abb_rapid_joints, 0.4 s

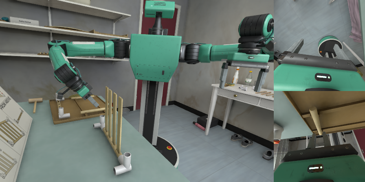R joints 82 63 -100 107 -58 77 -98, 442 -262 60, -44 46 -77, -72 -69 0, 24. L joints 102 65 -90 111 98 -98 46, 523 355 236, 0 0 -100, 0 -100 0, 110. Torso joints 554. Base. Camera 1106 66 327, -96 -16 -25, -18 98 7
T_ROB_R: MoveAbsJ [81.7,63.2,-99.6,107.3,-58.5,76.9,-98.3], vmax, fine, tool0;
T_ROB_R: g_MoveTo 24.1;
T_ROB_L: MoveAbsJ [101.8,65.3,-90.3,110.8,98.4,-97.9,46.1], vmax, fine, tool0;
T_ROB_L: g_MoveTo 110.0;
Set_torso [553.8];
Set_base [0.0,0.0,0.0];

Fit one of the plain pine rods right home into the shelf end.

T_ROB_R: MoveAbsJ [82.0,62.8,-101.2,107.0,-58.7,76.0,-98.9], vmax, fine, tool0;
T_ROB_L: MoveAbsJ [101.8,65.3,-90.3,110.9,98.3,-97.8,46.1], vmax, fine, tool0;
Set_torso [554.6];
